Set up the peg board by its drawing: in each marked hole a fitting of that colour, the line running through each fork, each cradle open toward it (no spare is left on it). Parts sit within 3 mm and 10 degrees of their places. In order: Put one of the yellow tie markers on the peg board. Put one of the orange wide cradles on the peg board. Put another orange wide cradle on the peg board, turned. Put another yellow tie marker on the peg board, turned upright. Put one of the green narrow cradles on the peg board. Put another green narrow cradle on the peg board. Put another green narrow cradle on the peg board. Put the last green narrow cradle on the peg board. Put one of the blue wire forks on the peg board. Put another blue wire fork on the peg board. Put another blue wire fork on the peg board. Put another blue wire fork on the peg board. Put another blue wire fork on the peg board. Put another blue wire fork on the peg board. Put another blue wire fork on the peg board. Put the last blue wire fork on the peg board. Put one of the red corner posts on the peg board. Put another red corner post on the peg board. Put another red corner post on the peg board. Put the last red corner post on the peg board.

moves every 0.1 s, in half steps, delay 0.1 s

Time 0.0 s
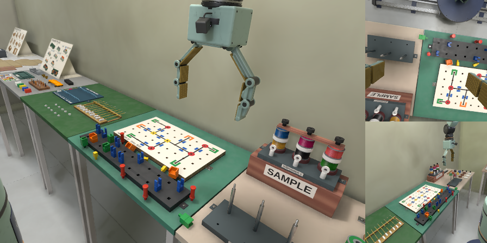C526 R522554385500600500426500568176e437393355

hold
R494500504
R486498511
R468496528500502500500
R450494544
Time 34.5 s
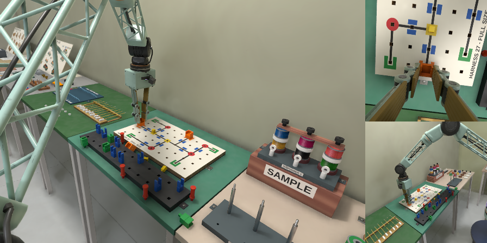C526 R458620504500600500432500427029e451469407

R500520500
R500510500
R500502500
R500500500
hold
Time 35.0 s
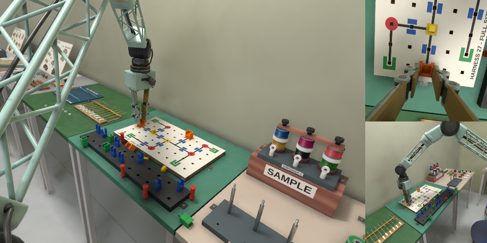C526 R458621504500600500432500427029e451470407

hold
R500500500500500500510
R500500500500500500509
hold
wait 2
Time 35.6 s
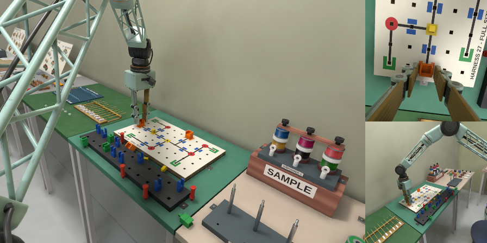C526 R458621504500600500432500427038e451470407

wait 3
R500484500
R500468500
R500446500
R501440498
R504452491497506497500
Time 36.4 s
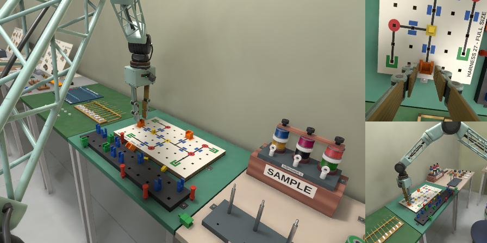C526 R458615504500600500432500427038e451467405

R508474482492514494500
R515496465487524490500
R524500449484532487500
R529500438482534486500
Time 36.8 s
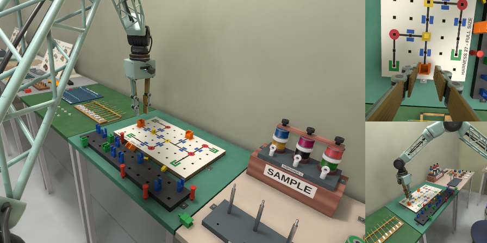C526 R460608500504600496425500434038e450464402

R530502437480534487500
R529500434479534489500
R529500434478534490500
R530500435477534492500
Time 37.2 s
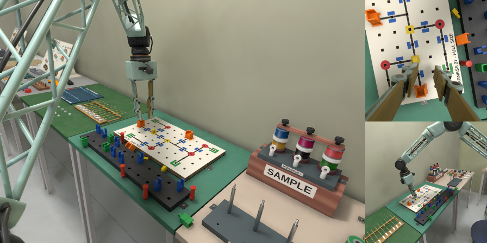C526 R466608487509598482411500455038e451463402

R530502437475534493500
R528500436475534493500
R528502436474534495500
R529500434476536496500
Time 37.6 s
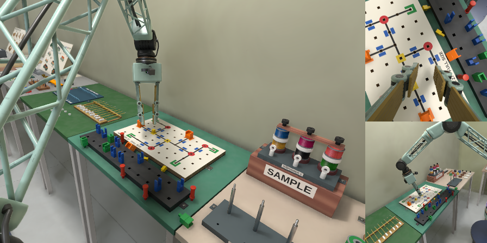C526 R473608472507593464402500481038e456466404

R530502435475536498500
R529500432474534500500
R530502435475534502500
R529502434474534504500
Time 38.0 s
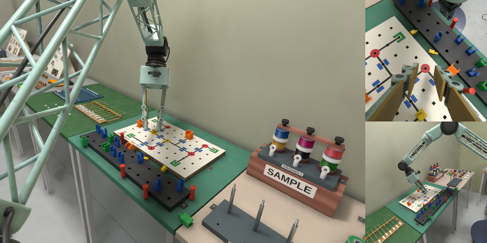C526 R478608460499587451400500503038e463468405

R528500436476534505500
R530500437475536507500
R530500437477536508500
R530502437476534509500
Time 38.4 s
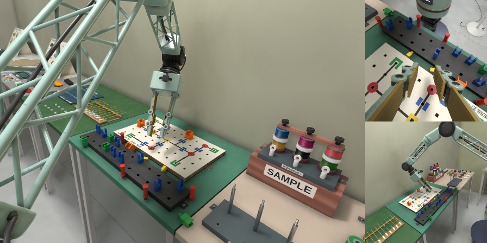C526 R484608446483578440404500528038e475472405

R527500433478534510500
R530506437480534511500
R529512438479534513500
R524530445481532514500
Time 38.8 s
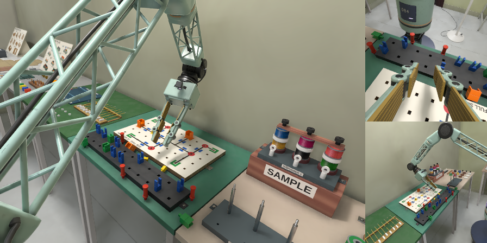C526 R490608433463568437414500551038e489475402

R519542456484530513500
R512540472488520508500
R507528488494510504500
R500512496
